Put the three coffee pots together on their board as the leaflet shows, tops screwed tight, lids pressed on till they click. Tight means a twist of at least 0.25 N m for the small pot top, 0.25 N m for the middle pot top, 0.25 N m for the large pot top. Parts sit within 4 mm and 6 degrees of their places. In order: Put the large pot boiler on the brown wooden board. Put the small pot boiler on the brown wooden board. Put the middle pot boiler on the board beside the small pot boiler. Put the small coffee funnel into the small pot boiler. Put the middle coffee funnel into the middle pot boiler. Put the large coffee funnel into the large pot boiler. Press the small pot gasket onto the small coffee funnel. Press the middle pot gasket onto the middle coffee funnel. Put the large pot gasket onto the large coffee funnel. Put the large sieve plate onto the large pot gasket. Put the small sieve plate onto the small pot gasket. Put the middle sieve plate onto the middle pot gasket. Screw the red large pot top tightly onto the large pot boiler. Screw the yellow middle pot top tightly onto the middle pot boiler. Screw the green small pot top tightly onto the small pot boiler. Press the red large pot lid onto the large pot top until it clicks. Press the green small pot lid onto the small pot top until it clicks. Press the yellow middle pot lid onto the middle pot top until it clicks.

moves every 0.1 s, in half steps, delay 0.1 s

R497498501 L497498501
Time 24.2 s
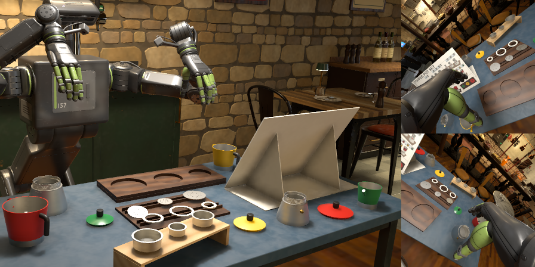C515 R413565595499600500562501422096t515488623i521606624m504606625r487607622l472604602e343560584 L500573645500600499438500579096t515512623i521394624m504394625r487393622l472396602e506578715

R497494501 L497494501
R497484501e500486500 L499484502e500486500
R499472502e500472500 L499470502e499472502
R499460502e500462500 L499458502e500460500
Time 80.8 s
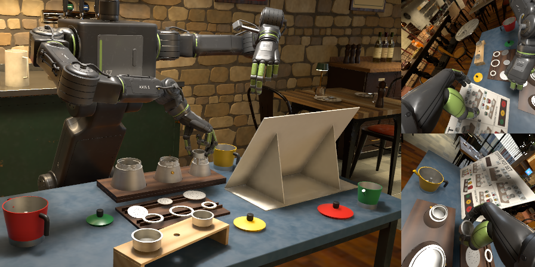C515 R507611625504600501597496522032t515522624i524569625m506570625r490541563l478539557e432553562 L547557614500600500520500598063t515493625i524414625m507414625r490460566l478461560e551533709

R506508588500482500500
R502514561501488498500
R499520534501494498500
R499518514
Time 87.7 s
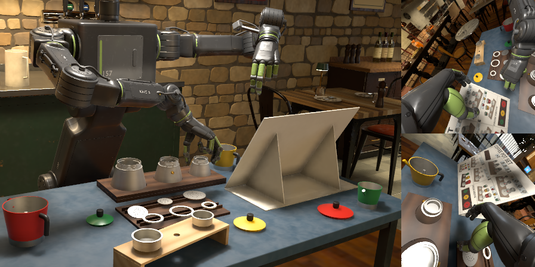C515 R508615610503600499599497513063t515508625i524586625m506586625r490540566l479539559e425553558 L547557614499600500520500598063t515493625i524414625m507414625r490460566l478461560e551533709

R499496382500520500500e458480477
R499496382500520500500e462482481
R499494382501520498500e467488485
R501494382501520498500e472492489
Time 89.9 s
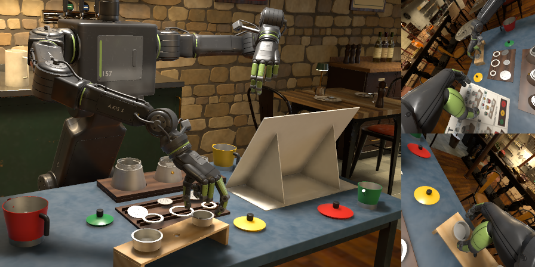C515 R510616524503600498593497463063t515508625i524586625m506586625r490540566l479539559e414550552 L547557614499600500520500598063t515493625i524414625m507414625r490460566l478461560e551533709

R497516503
R497522503
R497520503
R497512503501500498500t500504500i500495500m500495500
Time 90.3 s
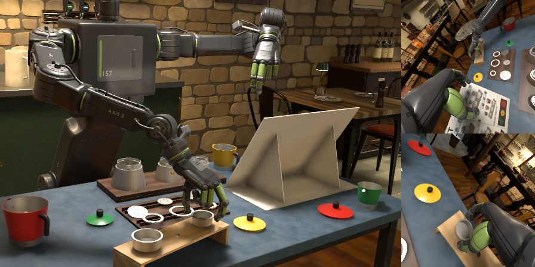C515 R510620524503600499593497463063t515508625i524586625m506586625r490540566l479539559e415552552 L547557614499600500520500598063t515493625i524414625m507414625r490460566l478461560e551533709

hold
R496500500500502500500t500504500i500495500m500495500
R496498500500504500500t500504500i500495500m500495500
Rt500504500i500495500m500495500
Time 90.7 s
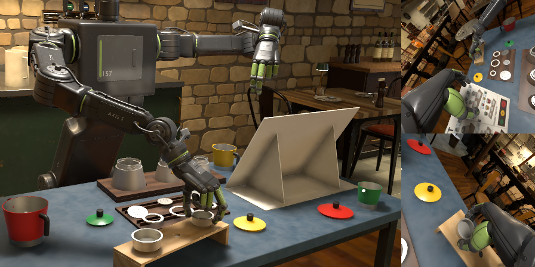C515 R510621524503600499592497462053t515512625i524580625m506580625r490540566l479539559e415553553 L547557614499600500520500598063t515493625i524414625m507414625r490460566l478461560e551533709

R497498501500502500500i500495500m500495500
Rt500504500i500495500m500495500
Rt500499500i500499500m500495500
Rm500495500
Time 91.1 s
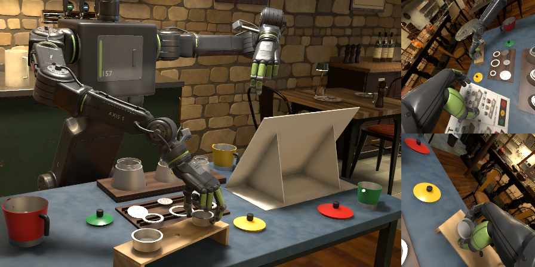C515 R510621524503600499592497461046t515514625i524576626m506575626r490540566l479539559e415553553 L547557614499600500520500598063t515493625i524414625m507414625r490460566l478461560e551533709

R497496501t500504499i499498499m500499499
R497490501r500501499l500500499
R497484503i500498500r500501498l500500498
R495474502
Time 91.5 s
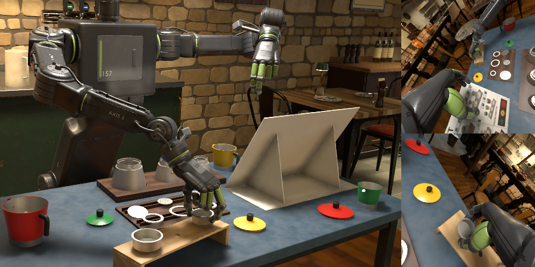C515 R510620524503600499592497461045t515515624i523575625m506574625r490540565l479539559e415553553 L547557614499600500520500598063t515493625i524414625m507414625r490460566l478461560e551533709

R495466507r500500498l500500498e498480495
R491462522m500498500e488472491
R485466544500502500500
R477474568500504500500
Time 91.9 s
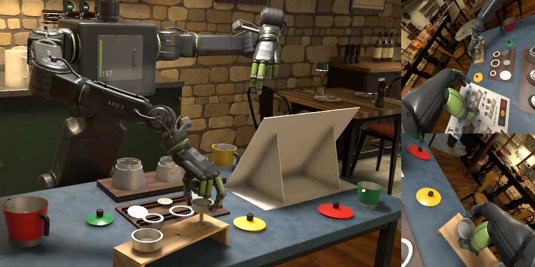C515 R509613529503600499592497461045t515515624i524575625m506574625r491541563l479539557e411547550 L547557614499600500520500598063t515493625i524414625m507414625r490460566l478461560e551533709

R472480592500504500500
R468488608500504500500
R467492612502504501500
R468494614502506501500e498500499
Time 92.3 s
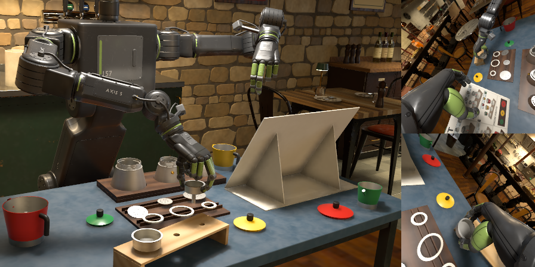C515 R503610551503600498591496458045t515515624i524575625m506574625r491540563l479539557e405546549 L547557614499600500520500598063t515493625i524414625m507414625r490460566l478461560e551533709

R467492616
R467492616500504500500
R467492616502506501500
R467492616501506503500e540514513
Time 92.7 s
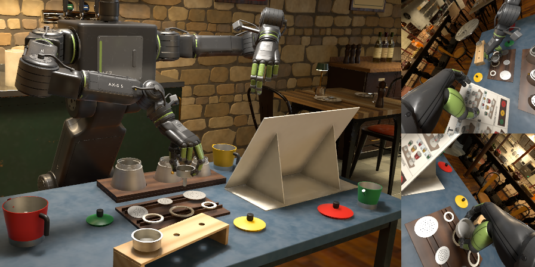C515 R497608573504600498589496455045t515515624i524575625m506574625r491540563l479539557e405547549 L547557614499600500520500598063t515493625i524414625m507414625r490460566l478461560e551533709

R468492614499504502500e551510518
R468492614500504500500e558514523
R465494615502504501500e566520530
R466494613502504501500e575522540
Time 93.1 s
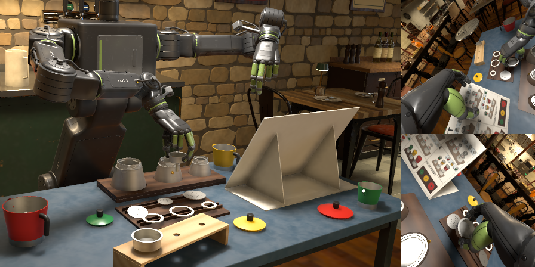C515 R489607602503600498587496451045t515515624i524575625m506574625r491540563l479539557e419551554 L547557614499600500520500598063t515493625i524414625m507414625r490460566l478461560e551533709

R468496608499504502500e580524549
R474504589499504502500e567528548
R480512567e549528541
R487522540500502500500e528524528
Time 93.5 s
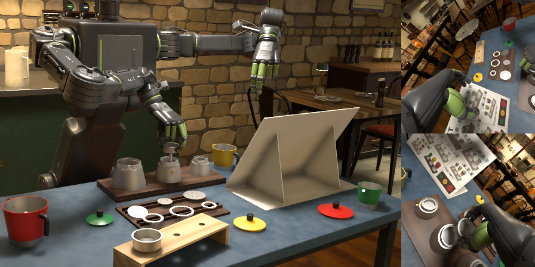C515 R485607620503600498586497448045t515515624i524575625m506574625r491540563l479539557e431555562 L547557614499600500520500598063t515493625i524414625m507414625r490460566l478461560e551533709

R493526519
R496520505
R497512501502500501500
R497504501
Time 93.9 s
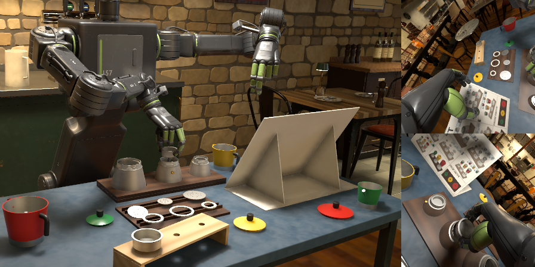C515 R483612624503600498585497448045t515515624i524575625m506574625r491540563l479539557e434560566 L547557614500600500520500598063t515493625i524414625m507414625r490460566l478461560e551533708

R497500501
hold
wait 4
R496498499
hold
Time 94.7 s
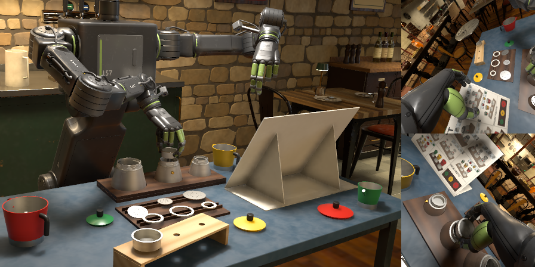C515 R484613624502600498585497448045t515515624i524575625m506574625r491540563l479539557e434560566 L547557614499600500520500598063t515493625i524414625m507414625r490460566l478461560e551533709

R498498499
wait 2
R498500499
R496504499
R497508497
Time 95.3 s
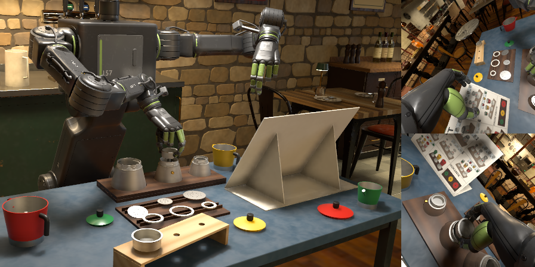C515 R484613623502600498585497448045t515515624i524575625m506574625r491540563l479539557e434561565 L547557614499600500520500598063t515493625i524414625m507414625r490460566l478461560e551533709

R497510497
R496510499
R498508499
R498506499
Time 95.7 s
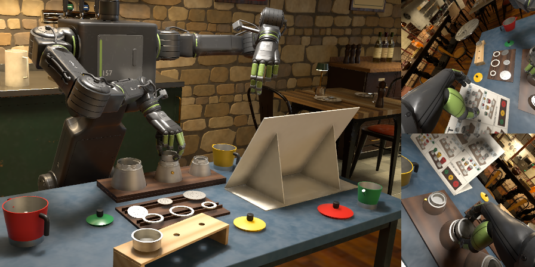C515 R484615623502600498585497448045t515515624i524575625m506574625r491540563l479539557e433562565 L547557614499600500520500598063t515493625i524414625m507414625r490460566l478461560e551533709

hold
R497500501
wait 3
R497500503
hold
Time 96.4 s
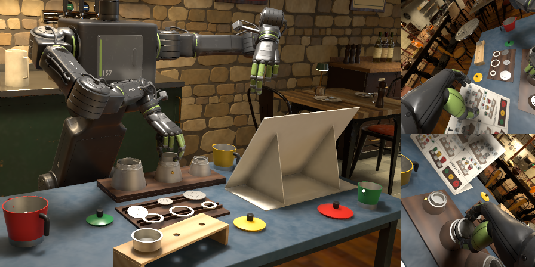C515 R484616623502600498585497448045t515515624i524575625m506574625r491540563l479539557e433562565 L547557614500600500520500598063t515493625i524414625m507414625r490460566l478461560e551533709

Rt500502500m500499500
Rt500501500i500499500m500499500
R496500500500502500500t500499500i500501500m500501500
R496498500t500497500i500504500m500503500
Rt500495500i500506500m500506500
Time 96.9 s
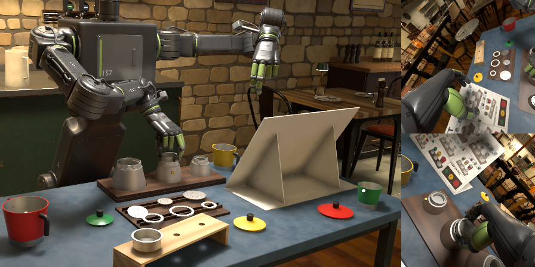C515 R483616623502600498585497447047t515514624i524577626m506575625r491540563l479539557e433562566 L547557614499600500520500598063t515493625i524414625m507414625r490460566l478461560e551533709

R498496499t500488500i500513500m500516500r500500501l500500501
R498494499t500490500i500510500m500513500r500500502l500500502
Rt500495500m500508500
Rr500500502l500500502
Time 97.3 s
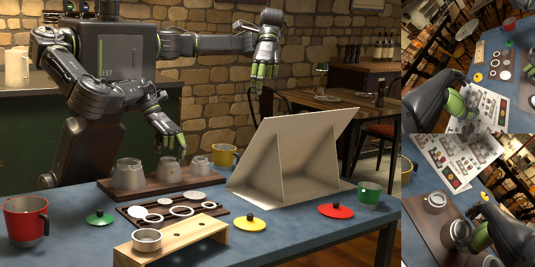C515 R484616623502600498585497447070t515504624i524589626m506589625r491540565l478539559e433562566 L547557614499600500520500598063t515493625i524414625m507414625r490460566l478461560e551533709

Rt500502500
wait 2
R497494497
R497490492
R496486473500502500500
R497484447t500497500i500503500m500502500e464472465
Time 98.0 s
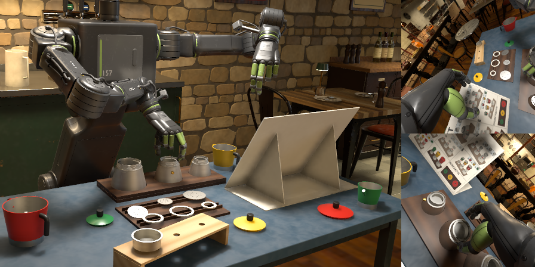C515 R483615622502600498585497447069t515505624i524589626m506589625r491540566l478539559e433562565 L547557614499600500520500598063t515493625i524414625m507414625r490460566l478461560e551533709

R495488419500502500500e440464451
R495492397500504500500e422466448
R494494384500504500500e411466452
R493496381500504500500e408470460
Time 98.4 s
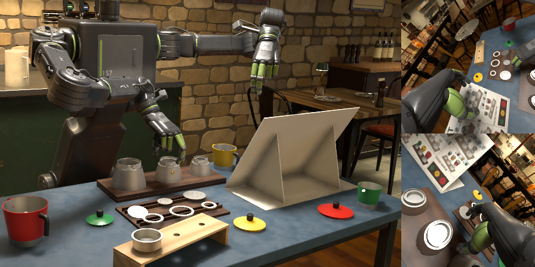C515 R483613605502600498584497445073t515503624i524591626m506591625r491540566l478539559e420555556 L547557614499600500520500598063t515493625i524414625m507414625r490460566l478461560e551533709

R496496380501504498500e413472470
R496496380501504498500e421470477
R496496380498504499500
R494496379498506499500
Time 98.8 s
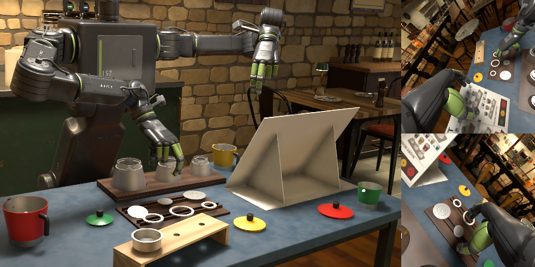C515 R482612576502600498582497442074t515502624i524591626m506591625r491540566l478539559e397547547 L547557614500600500520500598063t515493625i524414625m507414625r490460566l478461560e551533709

R494496379
R493498381500504500500e463480496
R495498382500506500500
R496494380
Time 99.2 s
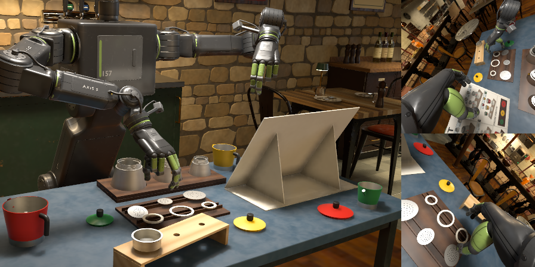C515 R482612553502600498580498440074t515502624i524591626m506591625r491540566l478539559e390544547 L547557614500600500520500598063t515493625i524414625m507414625r490460566l478461560e551533709

R496496380500504500500
R496496380498506499500
R495496382e511492500
R495496382501504498500
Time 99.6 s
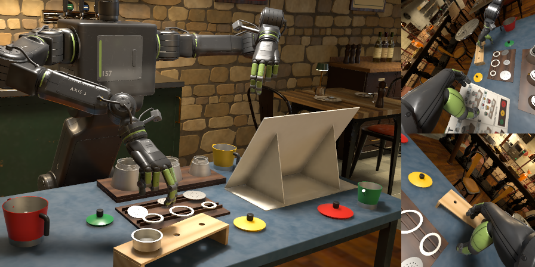C515 R481612526501600498578498437074t515502624i524591626m506591625r491540566l478539559e387542546 L547557614500600500520500598063t515493625i524414625m507414625r490460566l478461560e551533709

R496496385500504500500
R494502395498504499500
R496506417498504499500
R496510440
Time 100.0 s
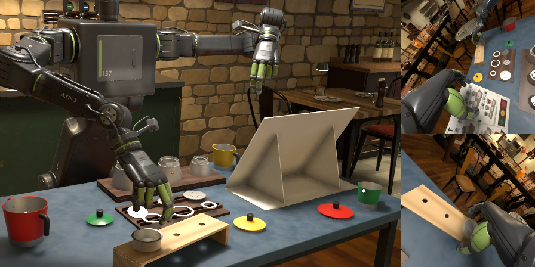C515 R480612501502600499576498435074t515502624i524591626m506591625r491540566l478539559e393543547 L547557614500600500520500598063t515493625i524414625m507414625r490460566l478461560e551533709

R497510469
R498508488
hold
hold
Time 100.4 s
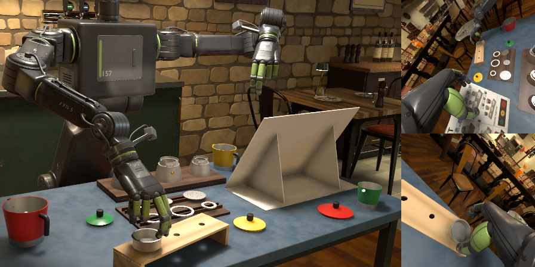C515 R480614492502600498575497434074t515502624i524591626m506591625r491540566l478539559e398546548 L547557614500600500520500598063t515493625i524414625m507414625r490460566l478461560e551533709

hold
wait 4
R499498504
hold
hold
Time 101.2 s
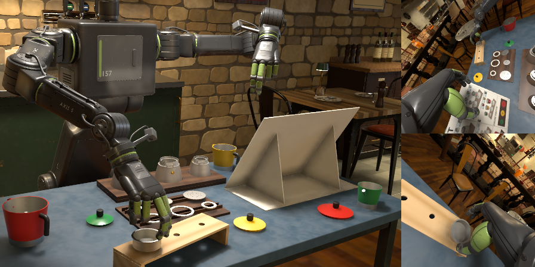C515 R480614492502600498575497434074t515502624i524591626m506591625r491540566l478539559e398546548 L547557614500600500520500598063t515493625i524414625m507414625r490460566l478461560e551533709

R497500503
R496504505
R497510507500502500500
R498516506
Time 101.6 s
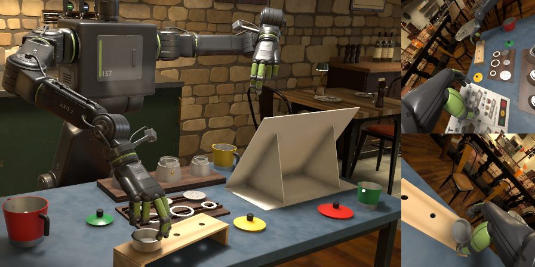C515 R480616492502600498575497434074t515502624i524591626m506591625r491540566l478539559e398547548 L547557614500600500520500598063t515493625i524414625m507414625r490460566l478461560e551533709

R499518504
R499516504
R497512503
R497506501t500506500i500496500m500495500
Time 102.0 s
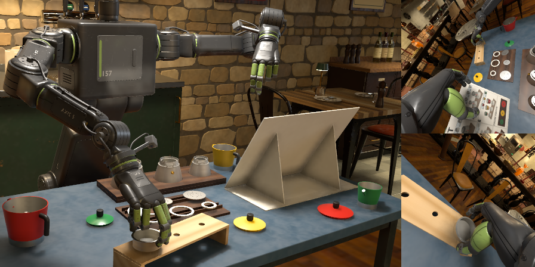C515 R480619493502600498575497434074t515502624i524591626m506591625r491540566l478539559e399549548 L547557614500600500520500598063t515493625i524414625m507414625r490460566l478461560e551533709

R497500501
R497498501501502498500t500506500i500496500m500495500
R497498501501504498500t500505500i500496500m500495500
Rt500505500i500495500m500495500
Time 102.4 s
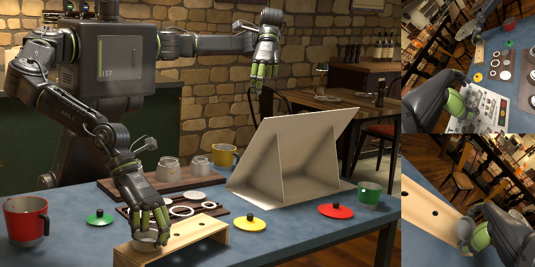C515 R480620493502600498574497432062t515509624i524587626m506585625r491540566l478539559e399549548 L547557614500600500520500598063t515493625i524414625m507414625r490460566l478461560e551533709

Rt500505500m500495500
Rt501500500i500495500m501500500
Rt500501500i499500500m500499500
Rt500503500i499500500r499500499l501500499
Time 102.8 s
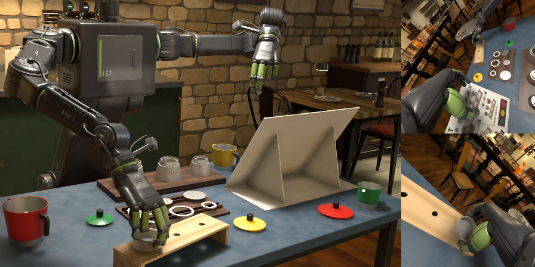C515 R480620493502600498573497432059t515509624i524583626m506583625r491540566l478539559e399549548 L547557614500600500520500598063t515493625i524414625m507414625r490460566l478461560e551533709

R497496503t500505500m500498500r499500498l501500498
R497492503t500504500i500499500
R497484501r500500498l500500498e505490498
R497472501e501478498
